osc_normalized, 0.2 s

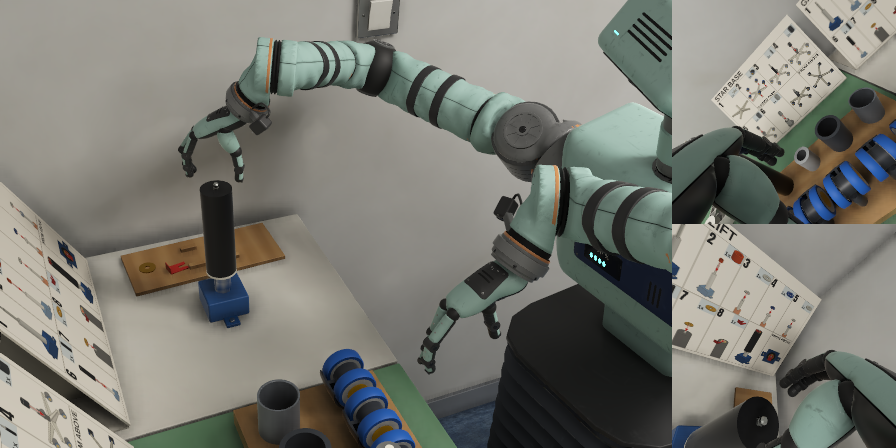R 514 -456 268, 0 0 -100, 75 -67 -1, 64, tips 13 1 105, 17 78 105, 4 78 106. L 405 20 255, 0 0 -100, -100 0 0, 81, tips 13 10 103, 18 -89 104, 3 -89 105. Base. Camera 877 517 873, -42 -71 -56, -87 50 3

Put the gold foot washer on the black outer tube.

[0.004, -0.001, 0.013, 0.000, 0.000, 0.000, -0.58, 0.000, 0.000, 0.000, 0.000, 0.000, 0.000, 0.000, 0.000, 0.000, 0.000, 0.000, 0.000, 0.000, 0.000, 0.000, -1.00, 0.000, 0.000, 0.000, 0.000, 0.000, 0.000, 0.000, 0.000, 0.000, 0.000, 0.000, 0.000]
